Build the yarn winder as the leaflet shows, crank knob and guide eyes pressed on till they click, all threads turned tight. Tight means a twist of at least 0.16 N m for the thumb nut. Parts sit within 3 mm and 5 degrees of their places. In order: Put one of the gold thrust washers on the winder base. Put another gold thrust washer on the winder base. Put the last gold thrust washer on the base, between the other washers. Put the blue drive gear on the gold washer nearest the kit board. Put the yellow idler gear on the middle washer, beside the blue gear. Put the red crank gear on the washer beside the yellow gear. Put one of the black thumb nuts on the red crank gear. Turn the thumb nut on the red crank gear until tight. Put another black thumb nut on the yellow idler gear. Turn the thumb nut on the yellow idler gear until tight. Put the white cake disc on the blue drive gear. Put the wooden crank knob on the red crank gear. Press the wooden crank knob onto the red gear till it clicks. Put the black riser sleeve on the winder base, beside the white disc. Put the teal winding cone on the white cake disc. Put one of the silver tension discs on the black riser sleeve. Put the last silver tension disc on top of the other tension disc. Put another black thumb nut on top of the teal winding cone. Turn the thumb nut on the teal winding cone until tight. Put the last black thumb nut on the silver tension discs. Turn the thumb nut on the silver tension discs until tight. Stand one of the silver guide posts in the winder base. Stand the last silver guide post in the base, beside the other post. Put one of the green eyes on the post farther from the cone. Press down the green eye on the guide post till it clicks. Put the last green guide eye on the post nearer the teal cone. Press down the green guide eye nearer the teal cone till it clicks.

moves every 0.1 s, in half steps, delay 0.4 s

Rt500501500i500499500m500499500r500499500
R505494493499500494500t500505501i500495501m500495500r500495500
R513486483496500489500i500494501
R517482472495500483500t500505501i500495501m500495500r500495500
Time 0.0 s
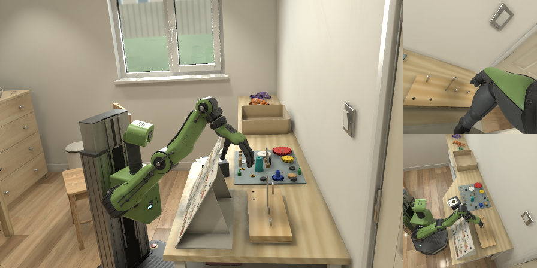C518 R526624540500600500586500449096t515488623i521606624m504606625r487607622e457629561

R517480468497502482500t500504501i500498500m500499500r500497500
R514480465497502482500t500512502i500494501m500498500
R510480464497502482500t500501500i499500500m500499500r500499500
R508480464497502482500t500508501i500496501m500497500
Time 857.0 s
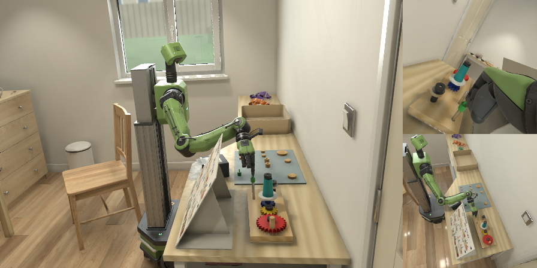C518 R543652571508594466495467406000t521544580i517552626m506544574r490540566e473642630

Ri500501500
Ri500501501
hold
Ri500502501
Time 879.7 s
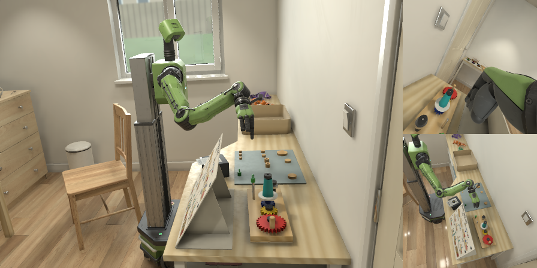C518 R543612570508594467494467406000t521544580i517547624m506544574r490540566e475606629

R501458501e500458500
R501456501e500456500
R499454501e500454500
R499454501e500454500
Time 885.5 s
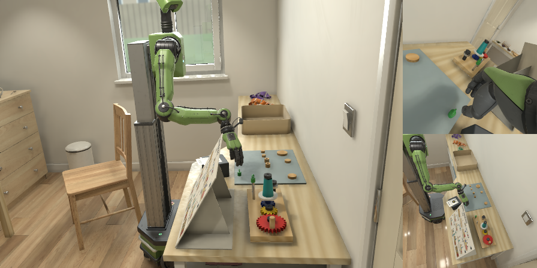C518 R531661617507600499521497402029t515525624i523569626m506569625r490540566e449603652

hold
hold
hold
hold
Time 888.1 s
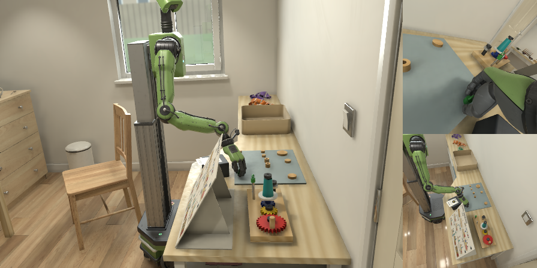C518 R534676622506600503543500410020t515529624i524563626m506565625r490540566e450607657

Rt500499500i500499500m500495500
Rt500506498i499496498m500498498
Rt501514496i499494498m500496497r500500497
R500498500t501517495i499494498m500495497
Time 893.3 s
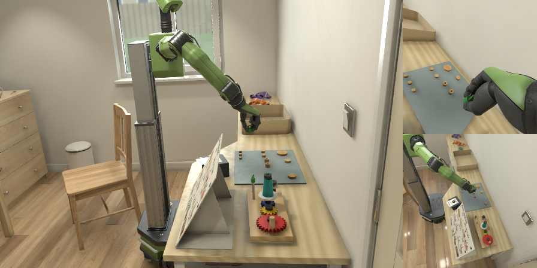C518 R551622625497600507593500536008t515534624i524557625m506558625r490543556e481524625

B495500580
B495500584
R501500502499500498500 B495500586
B495500587
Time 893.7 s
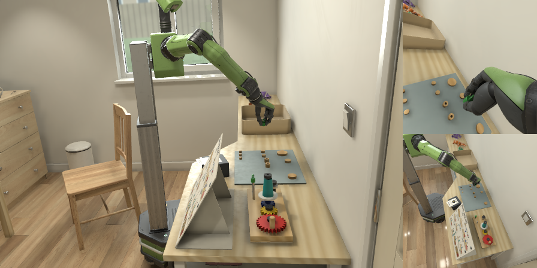C518 R571622650496600506585500553008t515534624i524557625m506558625r490543556e502524635

B495500585
B495500582
B496500579
B496500575
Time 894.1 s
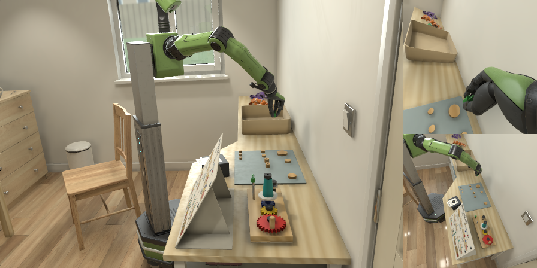C518 R588622685495600505570500572008t515534624i524557625m506558625r490543556e525523654

B496500568
B496500561
R498500498 B497500552
B497500543
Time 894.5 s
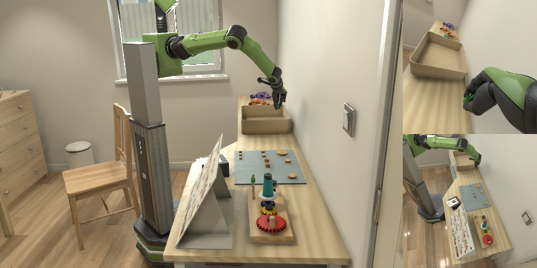C518 R596622716494600504554500584008t515534624i524557625m506558625r490543556e538523671

R500500498 B498500533
B499500523
R500500496 B499500512
B498500504
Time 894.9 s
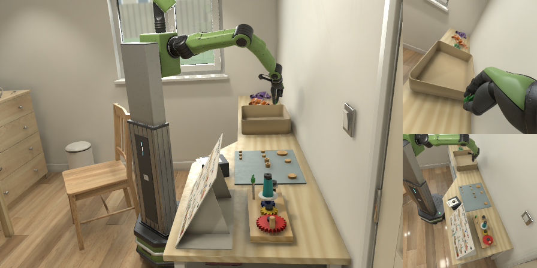C518 R597622743494600503539500592008t515534624i524557625m506558625r490543556e549523690

B494500503
B487500507
B480500513
B473499519
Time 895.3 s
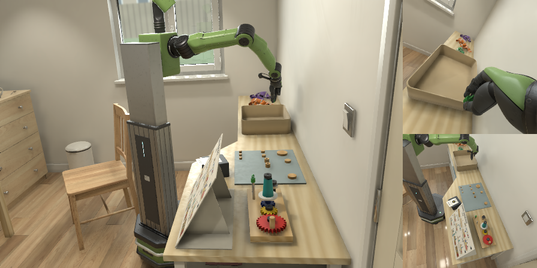C518 R597622752494600502534500594008t515534624i524557625m506558625r490543556e552524698

B467499523
B461499526
R498498500 B456499529
B450498533
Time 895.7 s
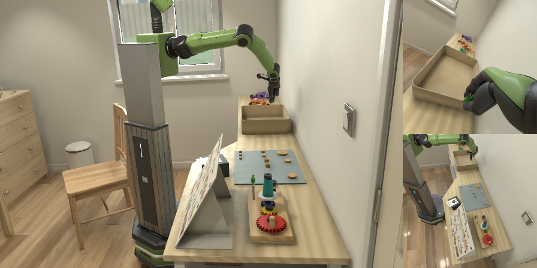C518 R593622751494600502532500595008t515534624i524557625m506558625r490543556e550524696

B445498536
Rt504517494i498491497m499491496 B440498538
R498498499 B436497541
B432497544
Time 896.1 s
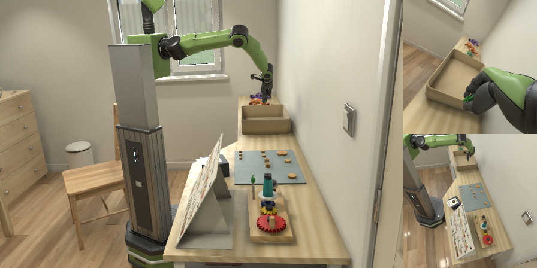C518 R580622751493600502523500597008t515534624i524557625m506558625r490543556e541524692

B429497545
B427497546
B424496549
Rt501516494m500493496 B424496549
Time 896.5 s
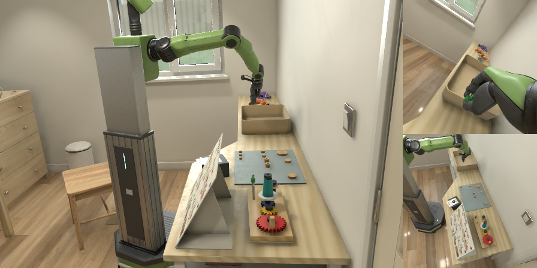C518 R565622749493600501513500599008t517534624i524557626m506557625r490543556e534524687

B422496549
B422496549
B422496549
B424496548
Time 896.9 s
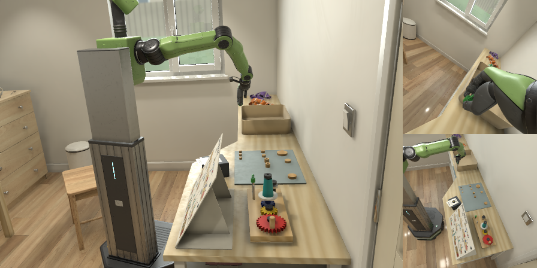C518 R545622743493600500499500600008t517534624i524557626m506557625r490543556e523524678

B425496547
Rt500516495i497490496m500493497 B427497546
B429497544
B432497543
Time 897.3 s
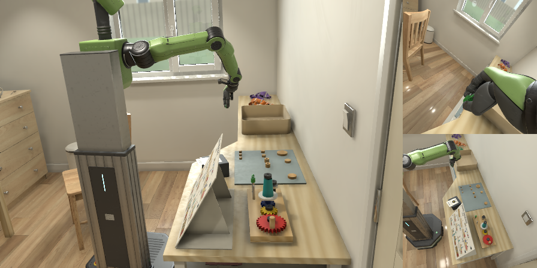C518 R526622733493600499485500599008t517534624i524557626m506558625r490543556e513524666

B436497542
B440497538
B445498535
B450498531
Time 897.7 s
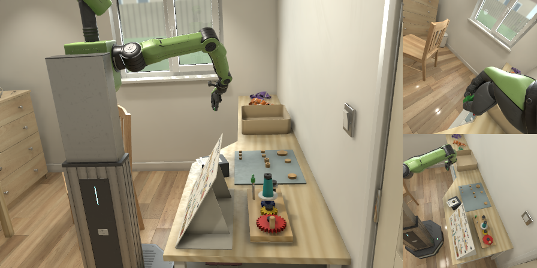C518 R509622722494600498472500596008t516534624i523557625m506558625r490543556e505524653

B456498528
B461498525
B467499519
R501502502 B473499514
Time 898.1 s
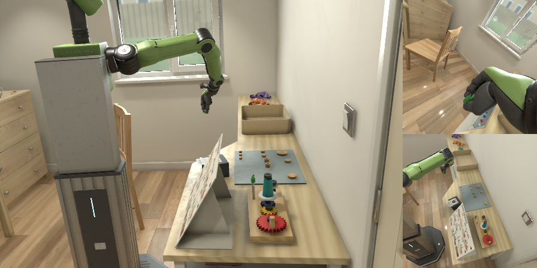C518 R496622711494600498462500592008t515534624i523557625m506558625r490543556e500524642

B480499511
B487499508
B494499504
B497499497
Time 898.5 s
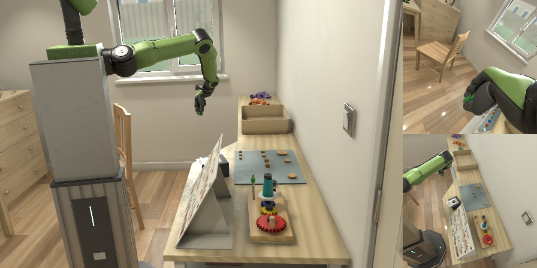C518 R488622703494600497455500589008t515534624i523557625m506558625r490543556e497524634

B494499485
B489500469
R503498493 B483500452
R504498489 B479501438
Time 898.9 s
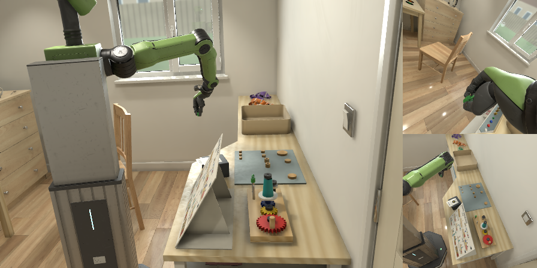C518 R488622701494600497454500589008t515534624i523557625m506558625r490543556e496524631

B475501427
B473502419
R500498500500502500500 B472502416
B473502417
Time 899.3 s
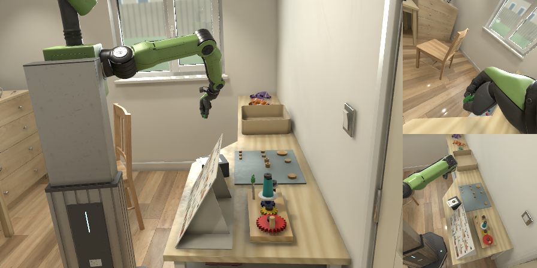C518 R501622683494600498464500593008t515534624i523557625m506558625r490543556e502524612

B475502422
B477502430
B481501442
B486501458
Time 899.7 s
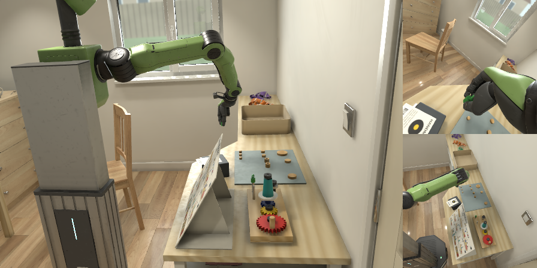C518 R520622648493600499482500598008t515534624i523557625m506558625r490543556e508524584

R497500505 B491501475
hold
R496500507498498499500
hold
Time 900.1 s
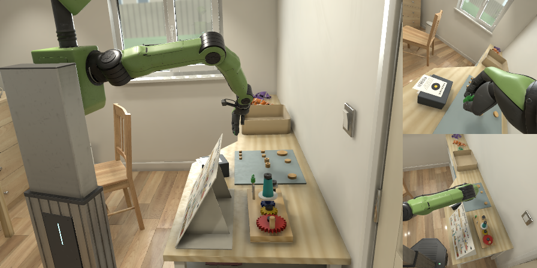C518 R532622613493600501500499600008t515534624i523557625m506558625r490543556e508524550

hold
hold
hold
hold
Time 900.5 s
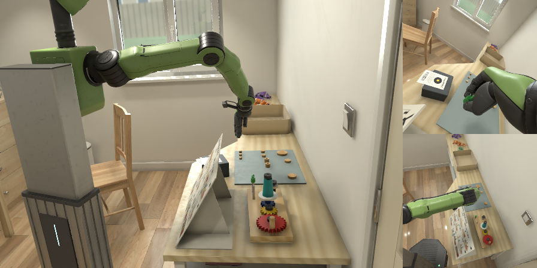C518 R533622607493600500503500600008t515534624i523557625m506558625r490543556e507524542

hold
R511514479499504502500 B500500500
R521528453501508503500t500517494i499491497
R531540428503512504500
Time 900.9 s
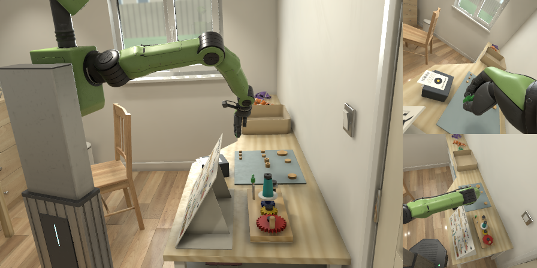C518 R533622608493600500502500600008t515534624i523557625m506558625r490543556e507524543

R534542419503514504500
R535546412501516503500
R532546409501518503500
R529548405500520500500t503516494
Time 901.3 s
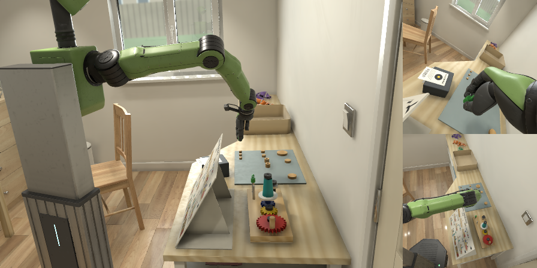C518 R535626602492600501506500600008t515534624i524557625m506558625r490543556e507526540

R526548403500520500500
R520548405501520498500
R515546411501520498500
R507544423499520497500
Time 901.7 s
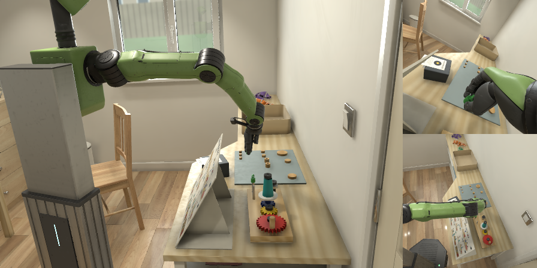C518 R542635584490599503518499598008t513534624i524556625m506558625r490543556e506536528

R500542437499518497500
R494540454498518499500
R489534468498518499500
R491522482t504516495m499491496
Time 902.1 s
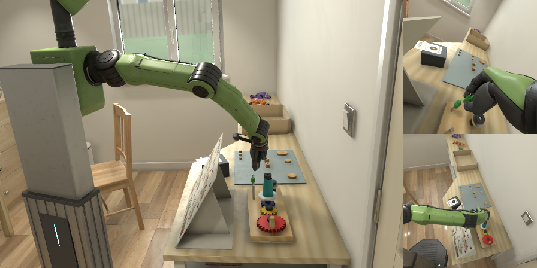C518 R546645565491599505531498595008t514535624i524556625m506558625r490543556e501545517

hold
hold
hold
R499500502
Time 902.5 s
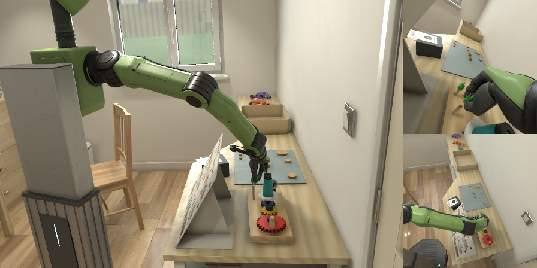C518 R545653556493600505543498590008t514534624i524556625m506558625r490543556e497551510

R494502499500494500500
R491502496500492500500
R491502496498490499500
R493502496
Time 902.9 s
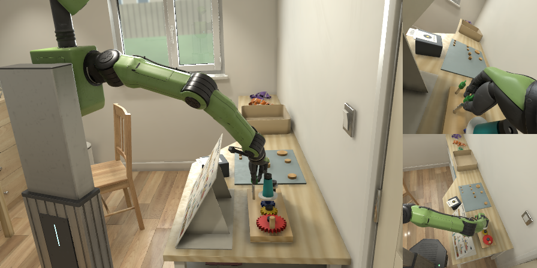C518 R545653556493600505543498590008t516534624i524557625m506557625r490543556e497552509

R494506499500502500500
R496508498500508500500
R498506499500508500500
R500504500500508500500
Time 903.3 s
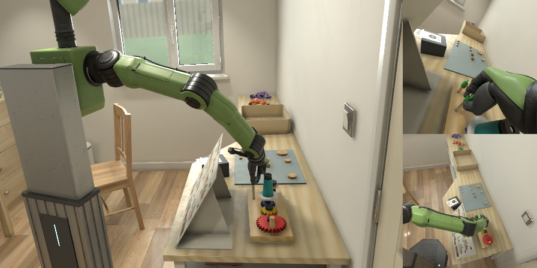C518 R543654555493600504538499592008t516534624i524557625m506557625r490543556e497552509

R499504502500508500500
R499504502500506500500
R500504500500506500500
R498504499500506500500
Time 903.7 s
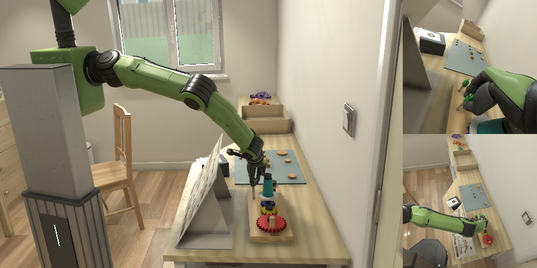C518 R543655555493600504542499591008t516534624i524557625m506557625r490543556e496552509

R498506499500508500500
R500506500501510498500t502517495i497490497m500493497
R499508502501512498500
R499510502500516500500
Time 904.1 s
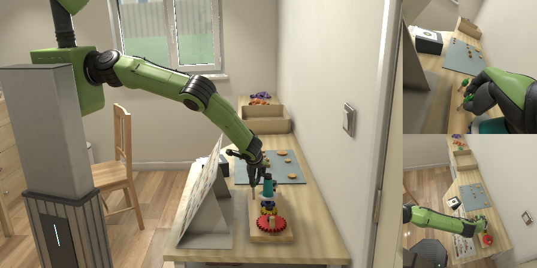C518 R543656555493600505547499588008t516534624i524557625m506557625r490543556e496553508

R500512500500516500500
R502508501500514500500
hold
R498500499500496500500
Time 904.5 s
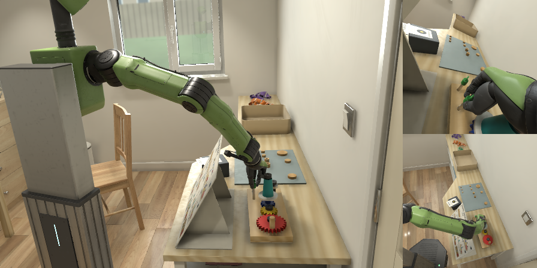C518 R543657555495600506553498585008t515534624i523557626m506558625r490543556e495554507

hold
hold
hold
hold
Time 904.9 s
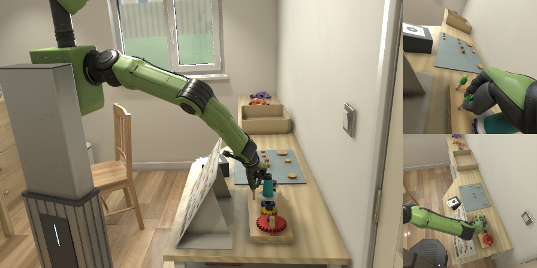C518 R543658555495600506559498581008t515534624i523557626m506558625r490543556e494556506

Rt501516494i498490496
Rt501510497i499494498m500496498
Rt500502500i500499500m500499500
Rt500499500i500501500m500501500
Rt500498500i500503500m500503500
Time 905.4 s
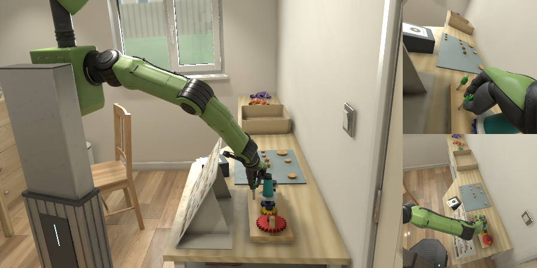C518 R543658555495600506557498582008t515534624i523557626m506558625r490543556e494556506

Rt501497500i499504500m500504500
Rt501494500i500509500m500506500r500499502
Rt500494500i500508499m500507500r500499505
Rt500497500m500504500r500497506
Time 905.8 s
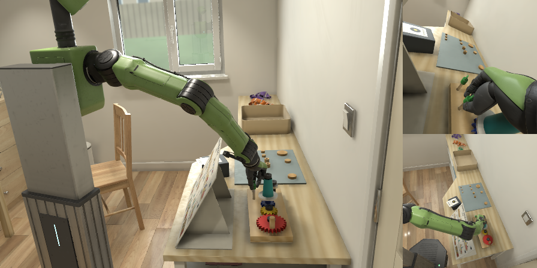C518 R543658555495600506557498582011t515532625i524558626m506559625r490543556e494556506

Ri500501500r500498506
R500498500r500499505
R500494500499496502500i500499500
R500486500497484501500r500500502
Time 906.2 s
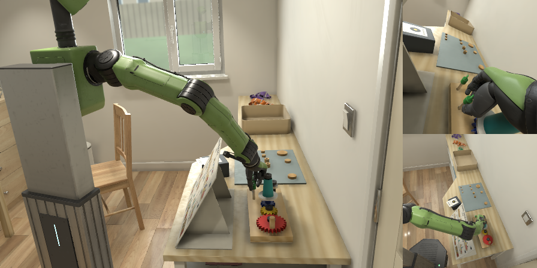C518 R543658555495600506557498582025t515526625i523567626m506566625r490542559e494556506

R499480502498472499500
R499476502500468500500r500500501
R500474500502468501500
R500472500500468500500
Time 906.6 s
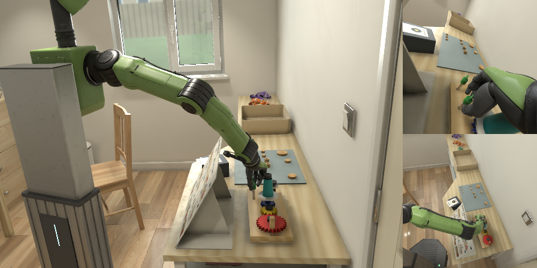C518 R543658555494600506556499583025t515526625i523567626m506567625r490540565e494555506

R500470500500466500500
R499468502500466500500
R498472499500472500500
R498484499500484500500
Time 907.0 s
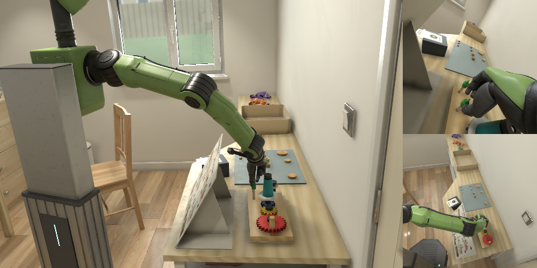C518 R543653555493600504536498593025t515526625i523566625m506567625r490540566e497552509

hold
hold
hold
hold
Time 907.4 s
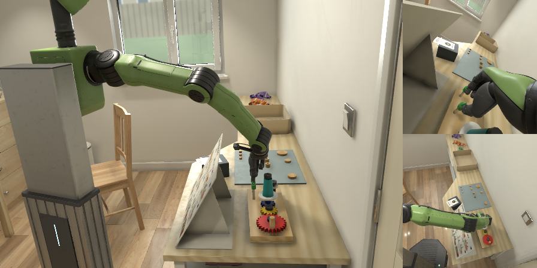C518 R543647555493600503515499599025t515526625i523566625m506567625r490540566e499548513

Rt502501500i501503500
Rt522511498i502518501m501510503r500499504
Rt544530487i503548493m501534504r499504526
Rt547548472i502559483m500564493r495539552
Rt526557459i501553474m498572475r492592535
Rt498550460i500527482r492598503
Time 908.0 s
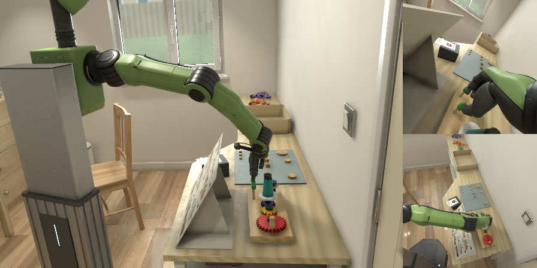C518 R543647555493600503514499599026t517527625i524568626m506567626r490540566e499547513

Rt487531475i500511490r497565478
Rt494512489i499500499
Rt501496503i494483514m499485511r501501499
Rt497480513i491452526m499442521r502463520
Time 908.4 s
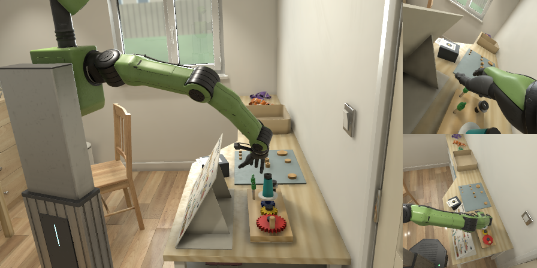C518 R543647555493600503515499599041t570582591i527634606m505641614r483604621e499547513

Rt484466514i492423521m500405496r506415509
Rt470458504i497428508m502414462r507405468
Rt468461493i500457498m503454451r506439448
Rr502481463
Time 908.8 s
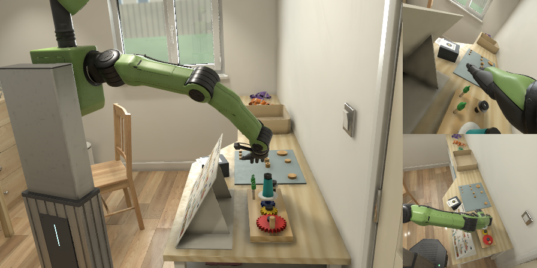C518 R543647555493600503515498599015t560595582i521620617m504629620r482634608e499547513

Rt489488495i500494498
Ri500498499m500499497r500500495
R497500501504502500500t498499498i500498499
R497504501516504499500
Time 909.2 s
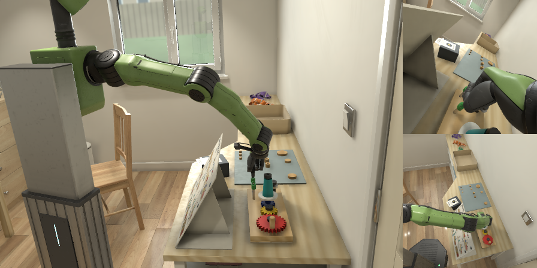C518 R543647555493600503515498599000t530552585i517551626m506544580r490540575e499547513

R497508501526506497500i500498499
R496510498530506497500i500497499
R496510500529504496500
R495512502525506495500i500499500
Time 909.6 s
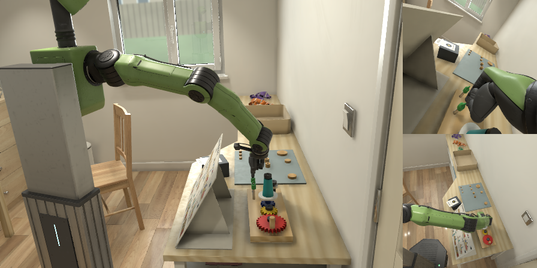C518 R543647555493600505515496599000t522545580i517548624m506543575r490540567e499548513

R496516504520508496500
R496520503510510498500i500501501
R499520502504508500500i500502501
R500516500500508500500
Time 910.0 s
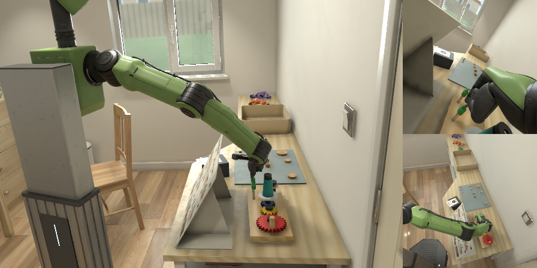C518 R542650556496596527519474595000t521545580i518546624m506543575r490540567e492561506

R501514498500508500500
R501510498500506500500
R502508496500506500500
R504506496
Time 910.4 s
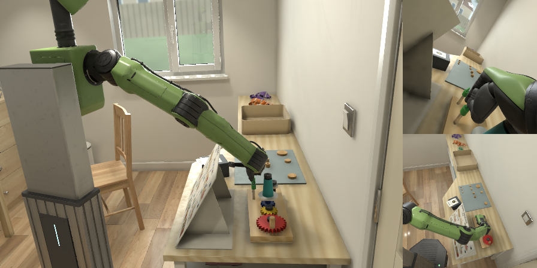C518 R541653556499595532524469592000t521545580i518547624m506543575r490540567e489565505

R502506496500506500500
R501508498500506500500
R499510497
R499508497498504499500
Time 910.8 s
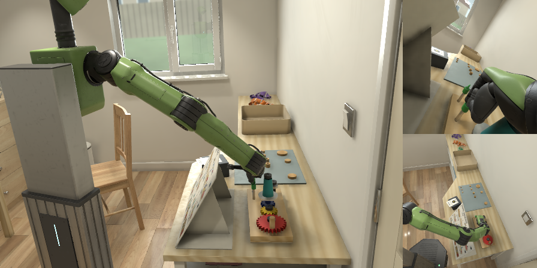C518 R542655556500595532528470591000t521545580i518548625m506543575r490540567e488568504

Ri499500500
hold
hold
R499508497500502500500
